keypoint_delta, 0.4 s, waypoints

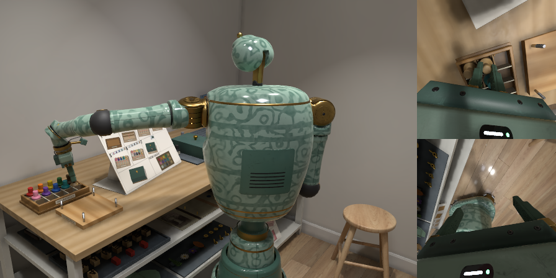R 369 882 1676, 0 100 0, 99 0 10, 110. L -548 669 1428, 19 98 6, 37 -1 -93, 17. Base. Camera 1573, 1 32 95, 100 -2 0

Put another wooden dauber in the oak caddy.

R500500500 L500505500493499515506499484 B500500500
